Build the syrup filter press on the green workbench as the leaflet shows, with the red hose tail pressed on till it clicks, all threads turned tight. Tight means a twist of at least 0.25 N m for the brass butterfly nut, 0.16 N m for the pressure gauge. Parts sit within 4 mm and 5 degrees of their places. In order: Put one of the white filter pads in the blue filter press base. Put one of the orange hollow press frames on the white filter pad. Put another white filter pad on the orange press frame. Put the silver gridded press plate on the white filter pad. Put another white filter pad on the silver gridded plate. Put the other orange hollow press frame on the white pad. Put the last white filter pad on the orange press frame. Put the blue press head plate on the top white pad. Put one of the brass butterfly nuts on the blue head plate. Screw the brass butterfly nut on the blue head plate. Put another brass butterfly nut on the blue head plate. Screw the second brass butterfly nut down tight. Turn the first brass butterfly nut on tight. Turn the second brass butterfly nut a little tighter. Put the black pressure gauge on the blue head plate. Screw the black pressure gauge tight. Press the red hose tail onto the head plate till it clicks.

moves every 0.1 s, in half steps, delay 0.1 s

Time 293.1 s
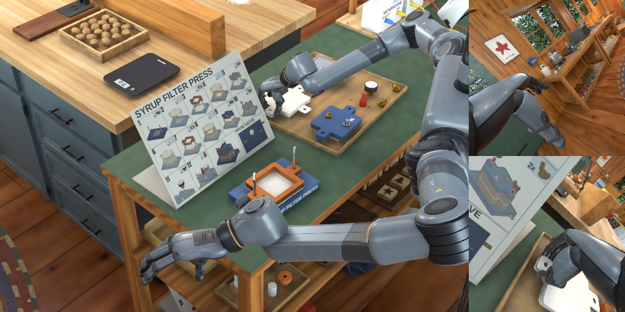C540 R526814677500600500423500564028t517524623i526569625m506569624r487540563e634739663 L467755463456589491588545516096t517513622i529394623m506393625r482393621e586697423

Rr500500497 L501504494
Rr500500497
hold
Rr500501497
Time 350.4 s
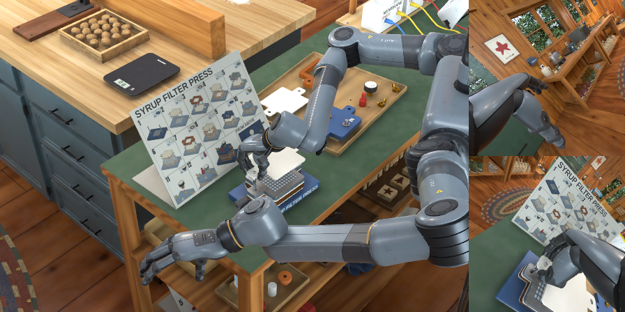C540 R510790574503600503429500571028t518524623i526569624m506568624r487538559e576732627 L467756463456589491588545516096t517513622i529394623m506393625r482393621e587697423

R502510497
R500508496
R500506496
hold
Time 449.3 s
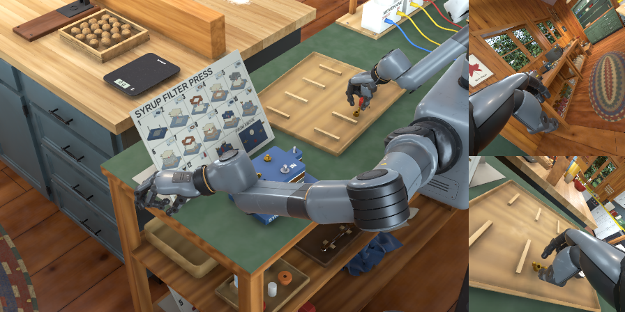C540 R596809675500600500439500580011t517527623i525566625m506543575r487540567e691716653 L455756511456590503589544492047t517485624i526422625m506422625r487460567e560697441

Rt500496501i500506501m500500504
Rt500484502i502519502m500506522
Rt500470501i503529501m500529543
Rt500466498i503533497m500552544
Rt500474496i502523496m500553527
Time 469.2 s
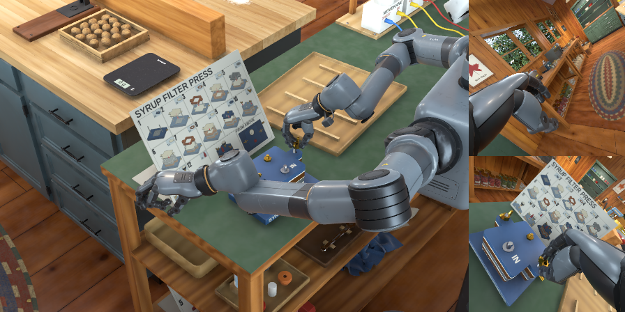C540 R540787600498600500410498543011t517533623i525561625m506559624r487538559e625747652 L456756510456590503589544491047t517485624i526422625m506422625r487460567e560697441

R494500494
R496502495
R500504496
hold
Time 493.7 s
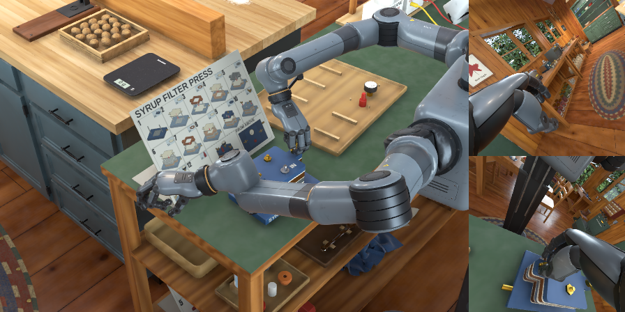C540 R540790602500600501548500412013t518534625i525567624m506561625r487541567e606727645 L457756510456590502590544491047t517485624i526422625m506422625r487460567e561697441

Rt504523493
Rt504523492
hold
hold
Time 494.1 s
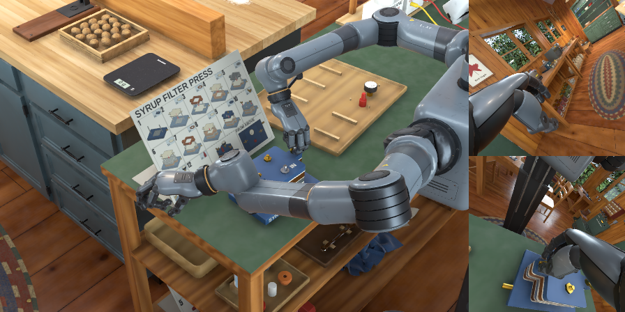C540 R540790602500600501548501412010t520538625i525567624m506561625r487541567e606727645 L457757510457590502590544491047t517485624i526422625m506422625r487460567e561697441

hold
R504504493500516500500
R505504491500532500500
R505504491500536500500
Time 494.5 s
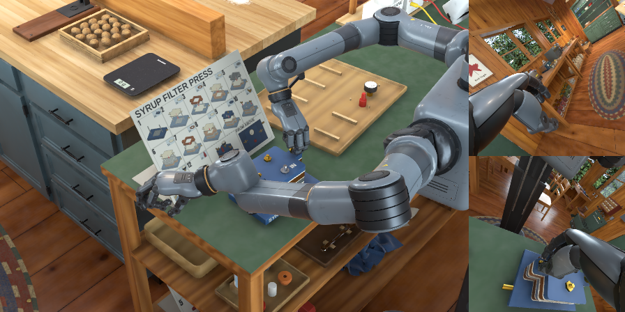C540 R540790602500600501537501407010t521538624i525567624m506561625r487541567e609727647 L457757510457590502590543491047t517485624i526422625m506422625r487460567e561697441

R505504491501536498500
R505504491501536498500e538496526
R505504491500538500500
R503504490500538500500
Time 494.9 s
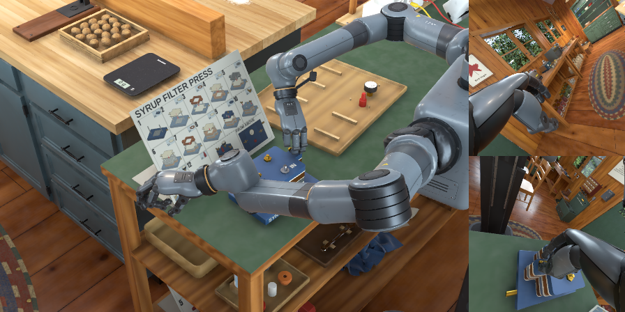C540 R540790602500600501507501400010t520538625i525567624m506561625r487541567e614725652 L457756510457590502590543491047t517485624i526422625m506422625r487460567e560696441

R503504490500536500500
R503504490500536500500
R501504489500536500500
R501504489500538500500e536492518
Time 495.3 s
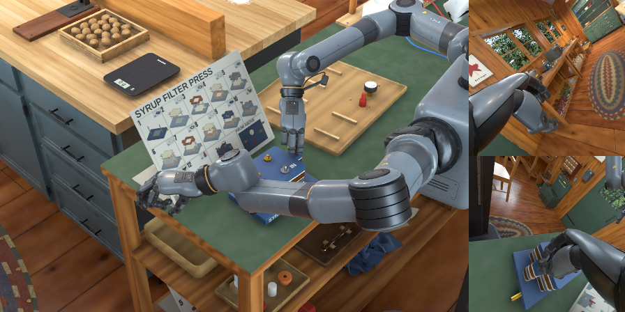C540 R540790601500600501480501402010t520538625i525567624m506562625r487541567e620724655 L457756511456590502590544491047t517485624i526422625m506422625r487460567e560696441

R501504489500538500500e536486518
R501504489500538500500
R501504489500538500500
R499504490500538500500
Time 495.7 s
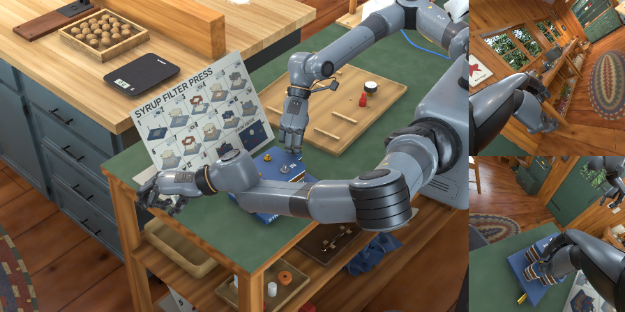C540 R540790601500600501457501410010t520538624i525567624m506562625r487541567e625719657 L457756511456590502590544491047t517485624i526422625m506422625r487460567e560697441

R499504490500534500500
R499504490500522500500
R499504490
hold
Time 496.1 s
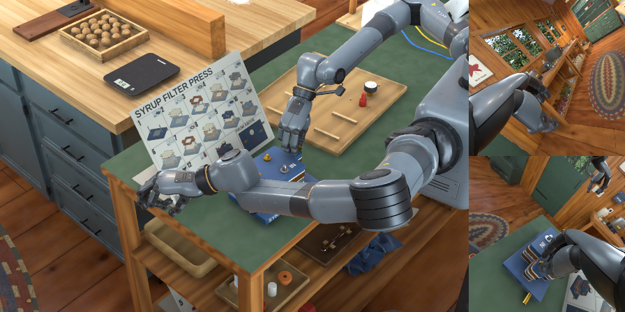C540 R540790601500600501442501418010t520538624i525567624m506562625r487541567e627718658 L457756511456590502590544491047t517485624i526422625m506422625r487460567e560697441

hold
hold
R499504490500516500500
R499504490500532500500
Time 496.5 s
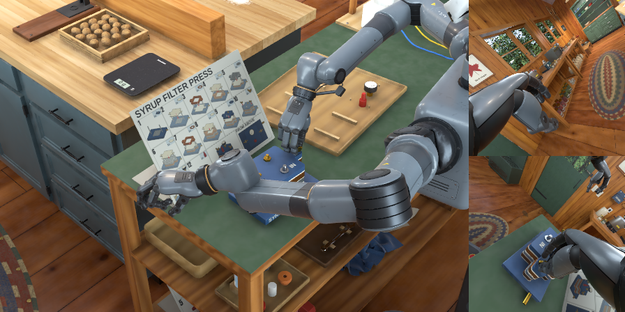C540 R540790601500600500438500421010t520538624i525567624m506562625r487541567e628717658 L457756511456590502590544491047t517485624i526422625m506422625r487460567e560697441

R499504490502536501500e526490507
R497506489500536500500 Le475508509
R497504489500538500500
R497506489500536500500
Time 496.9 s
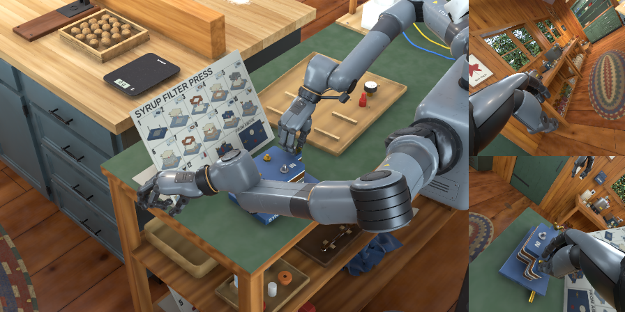C540 R540790601500600501417500444009t521538624i525567624m506561625r487541567e630716659 L457756510456590502590544491047t517485624i526422625m506422625r487460567e560696441

R497506489500536500500
R496504491500538500500
R496504491500536500500
R496504491500536500500
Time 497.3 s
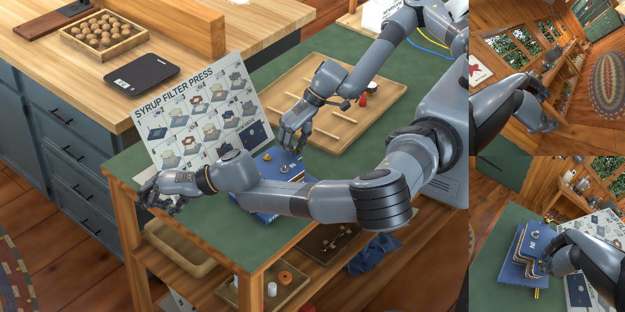C540 R540790600500600501406500465010t520538624i525567624m506562625r487541567e631721660 L457756510456590502590544491047t517485624i526422625m506422625r487460567e560697441

R495504493500538500500
R495504493502538501500
R493504492502536501500
R492504493500536500500
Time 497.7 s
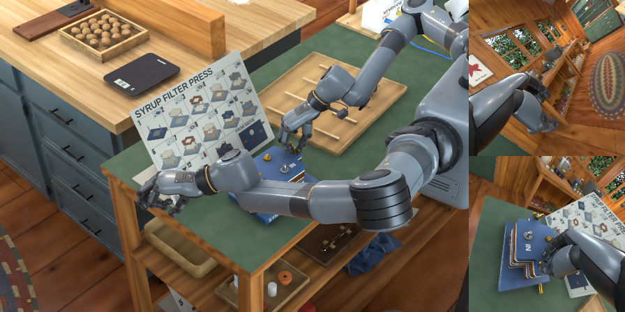C540 R540790600500600501400500492011t519537625i525567624m506562625r487541567e629726659 L457756510456590502590544491047t517485624i526422625m506422625r487460567e560697441

R494504494500522500500
hold
hold
R496504495500502500500
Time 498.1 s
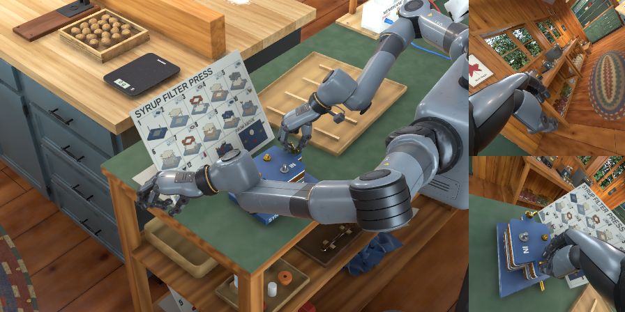C540 R540790600500600501400500501011t519537625i525567624m506562625r487541567e628728658 L457756510456590502590544491047t517485624i526422625m506422625r487460567e560697441

R494504494500508500500
R493504496500522500500e510502503
R493504496500532500500e504506500
R493504496500538500500e502506501
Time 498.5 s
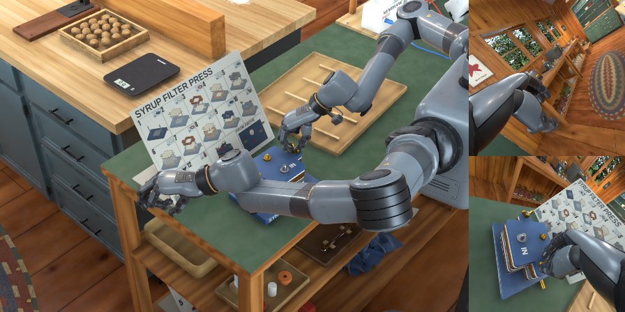C540 R540790600500600500402500518011t518537625i525567624m506563625r487541567e626729657 L457756510456590502590544491047t517485624i526422625m506422625r487460567e560696441

R493504496502540501500
R492504498502538501500
R492504498500538500500
R494504499500540500500
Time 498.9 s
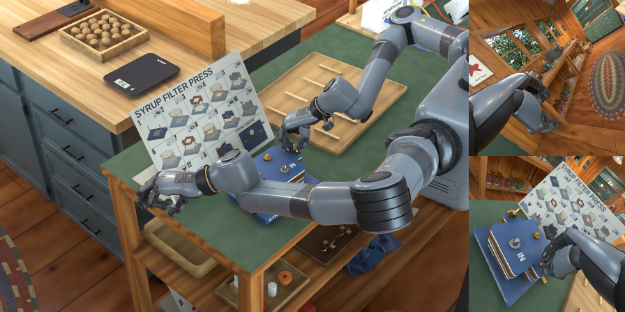C540 R539790600500600500409500541012t517537625i525567624m506563626r487541567e620732654 L457756510456590502590544491047t517485624i526422625m506422625r487460567e561697441

R494504499501540498500
R493504501501538498500
R495504502502538501500
R495504502502540501500e497506496
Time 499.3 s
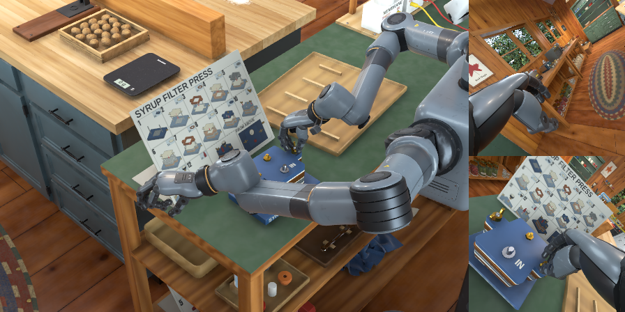C540 R539790600500600501424500564012t516537625i525567624m506563626r487541567e614735650 L457756510456590502590544491047t517485624i526422625m506422625r487460567e561697441

R495504502500540500500
R495504502500540500500
R496504503502534501500
hold
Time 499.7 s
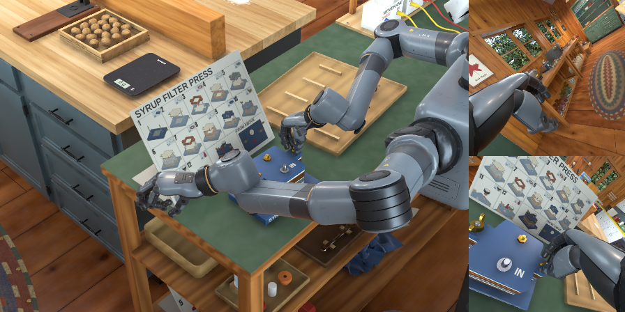C540 R538790600500600501444499583012t515536625i525567624m506564626r487541567e609738646 L457756510456590502590544491047t517485624i526422625m506422625r487460567e560697441

R497504501501508498500t504508497
Rt505510496
Rt505511495
Rt506515494
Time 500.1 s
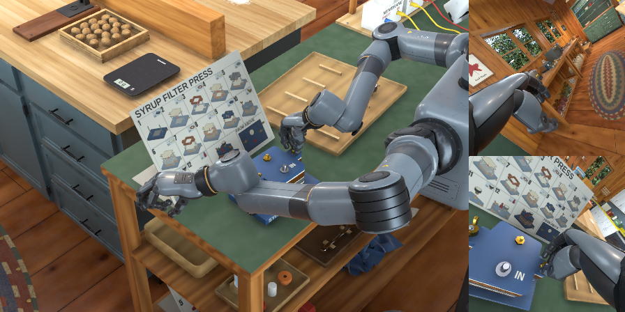C540 R538790600500600501445500584014t515534624i525567624m506562625r487541567e609738645 L457756510456590502590544491047t517485624i526422625m506422625r487460567e560697441

R501502498t503508498m500495498
Rt500501500m500501500
Rt500500501i500501500m500502500
Rt500499500i500502500m500503500
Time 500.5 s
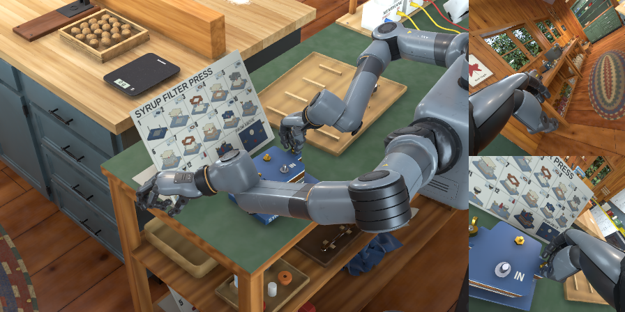C540 R538790600500600501445500584017t514532624i525567624m506564626r487541567e608738645 L457756510456590502590544491047t517485624i526422625m506422625r487460567e560697441

Rt501499500i500503500m500503500
Rt500497500i500504500m500503500
Rt501488499i501509500m500508499
Rt502486498i501509500m500509498
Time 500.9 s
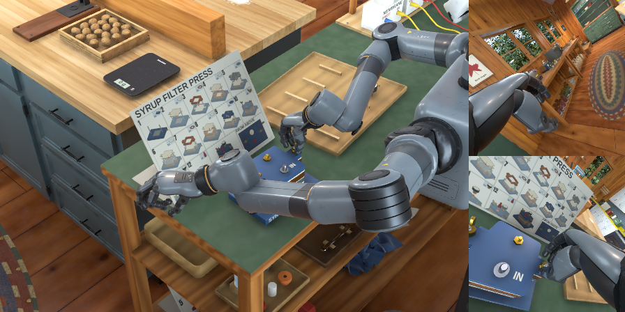C540 R538790600500600501446500584030t515526624i526574624m506570625r487541567e609738645 L457756510456590502590544491047t517485624i526422625m506422625r487460567e560697441

Rt502491499i500505500m500505499
Rt501498500i500500501m500501500
Ri500497500m500498500
Rt500502500i500496500m500498500
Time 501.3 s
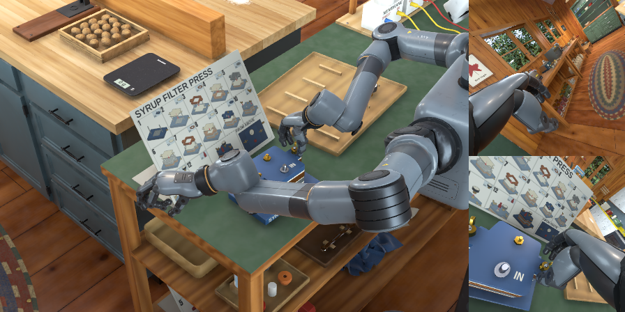C540 R538790600500600501446500584038t517520624i526576625m506573624r487541567e608738645 L457756510456590502590544491047t517485624i526422625m506422625r487460567e560697441

Ri500496500
hold
hold
hold
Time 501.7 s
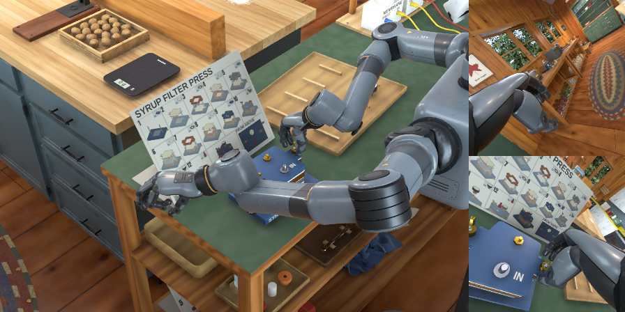C540 R538790600500600501446500584035t517521623i526572625m506572624r487541567e608738645 L457756510456590502590544491047t517485624i526422625m506422625r487460567e560697441

hold
hold
R500498496m500499500
R500484496
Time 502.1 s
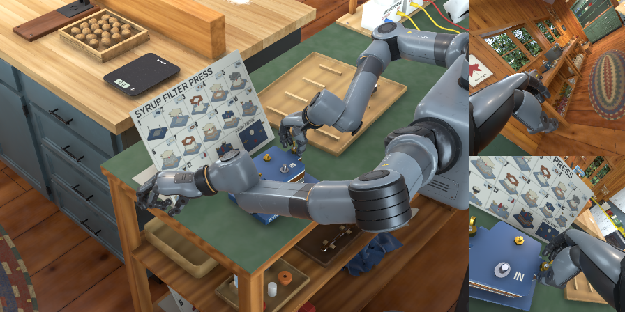C540 R538790600500600501446500584035t517521623i526572625m506573625r487541567e608738645 L457756510456590502590544491047t517485624i526422625m506422625r487460567e560697441

R499468497500498500500
R501456498500492500500m500498500e529470530
R501452498500484500500
R501474498500474500500
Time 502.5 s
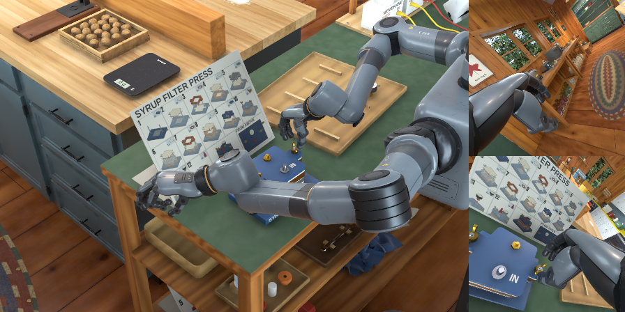C540 R538780601500600501438500579034t517521623i526572625m506572625r487541567e609733647 L457756510456590502590544491047t517485624i526422625m506422625r487460567e560697441

R499498497500466500500
R501512498500464500500
R501514498499466502500
R501514498497468501500
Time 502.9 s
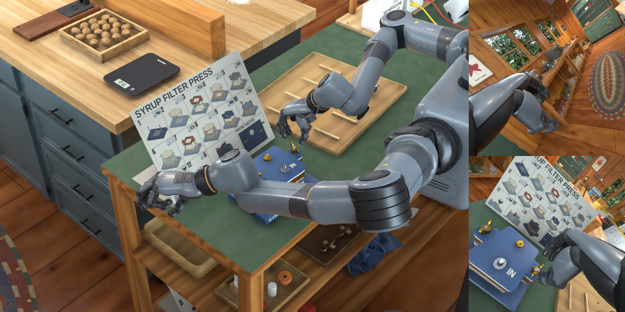C540 R538782601500600501421499562034t517521623i526572625m506572625r487541567e616732652 L457756510456590502590544491047t517485624i526422625m506422625r487460567e560697441

R501514498498472499500
R502512497500480500500e547490526
R500508496500486500500
hold
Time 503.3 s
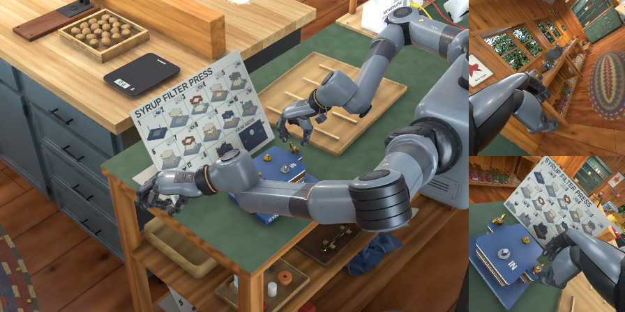C540 R539784601500600500412499548034t517521623i526572625m506572625r487541567e620731654 L457756510456590502590544491047t517485624i526422625m506422625r487460567e560697441

hold
hold
hold
hold
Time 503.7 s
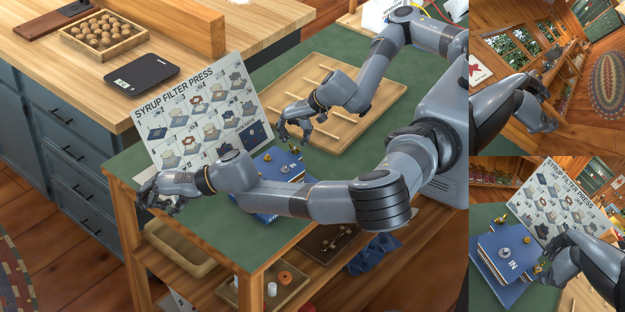C540 R539784601500600500412500547034t517521623i526572625m506572625r487541567e620731654 L457756510456590502590544491047t517485624i526422625m506422625r487460567e560697441

hold
hold
R500504496500494500500t500502500i500496500m500497500
R500506496500488500500t500505500i500495499m500496499
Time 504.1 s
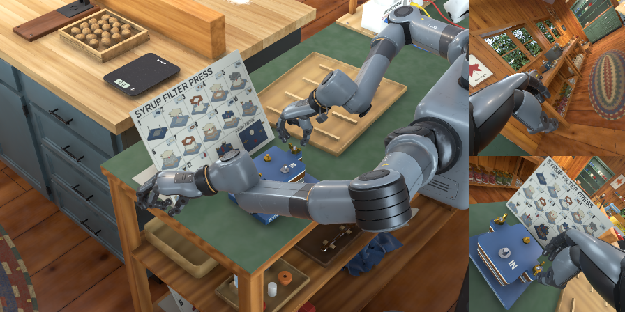C540 R539784601500600500410500544032t517522623i526571625m506570625r487541567e620731654 L457756510456590502590544491047t517485624i526422625m506422625r487460567e560697441

R500508496500486500500
R500510496500486500500t500501500i500498500m500499500
R499510493500484500500t501506498i500496499m500496499r500500498
R499510493500484500500t500501500i500499500m500499500r500499500
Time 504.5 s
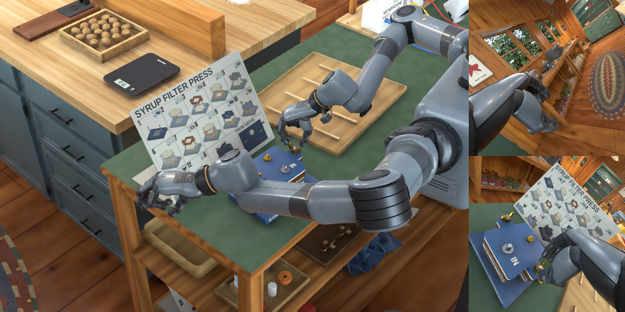C540 R539786601500600500406500535025t517526623i525567624m506568624r487541567e623731656 L457756510456590502590544491047t517485624i526422625m506422625r487460567e560697441

R500510496500484500500t501507499i500498499m500497499r500500499
R500510496500484500500t501513497i500495499m500494498r500500497
R501512494500484500500t502519494i499491498m500492497r500500497
R501514494498484499500t499497501i500503501m500502501r500500501
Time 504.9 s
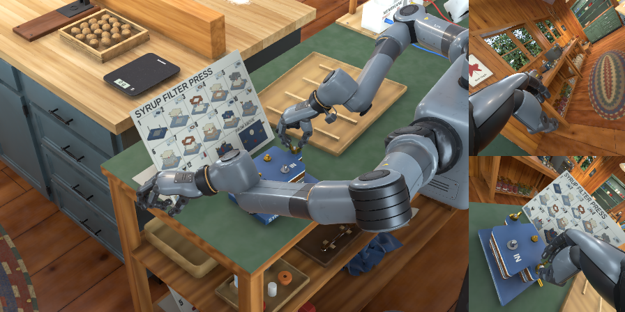C540 R540787600499600500402499521011t517533622i525560623m506560622r487540564e625731657 L457756510456590503589544491047t517485624i526422625m506422625r487460567e560696441

R497516496498484499500t500494502
R492518498500484500500t500491503
R496520495500484500500t500493501m500507503
R500522496498484499500t500494501m500509504
